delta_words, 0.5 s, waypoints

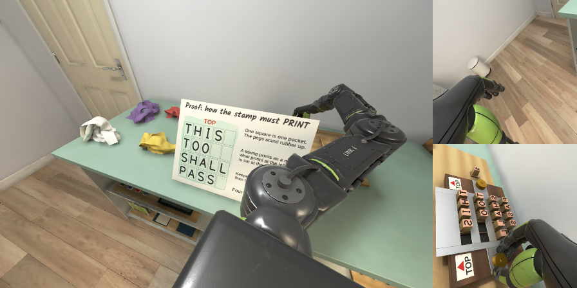R 415 411 629, 0 100 -1, -45 1 89, 18, tips 15 29 125, 24 63 126, 6 62 126, -10 40 66, -22 39 59. L -571 240 -69, 0 100 0, 87 0 -50, 96, tips 15 12 123, 21 -106 124, 4 -106 125, -13 -107 122, -28 -104 102. Base. Head -60 40. Camera 466, 0 65 76, 100 0 0

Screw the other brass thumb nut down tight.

R near 1 tipaway 0 close 18t503525491i498487495m499489494r500500495l502501496 L right 0 B500500500 E501500
